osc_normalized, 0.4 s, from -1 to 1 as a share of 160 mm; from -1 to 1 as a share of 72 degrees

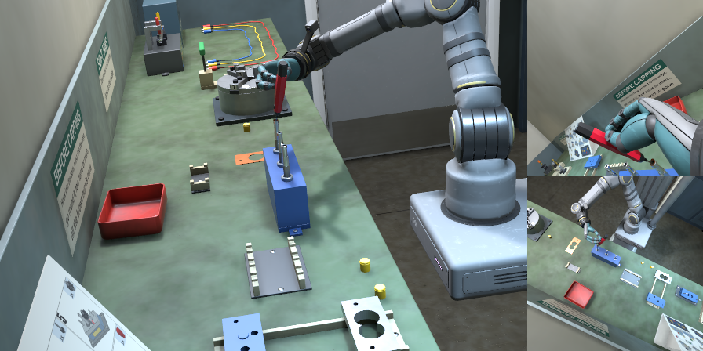R 420 -110 245, -4 100 0, 100 4 0, 0, tips 14 37 102, 18 44 104, 3 48 104. Base. Camera 512 1243 685, -3 -90 -42, -99 8 -11

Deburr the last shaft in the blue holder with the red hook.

[-0.004, 0.000, -0.001, 0.000, 0.000, 0.000, 1.00, -0.001, -0.036, 0.012, 0.002, 0.027, 0.015, 0.000, 0.017, 0.004, 0.000, 0.000, 0.000]
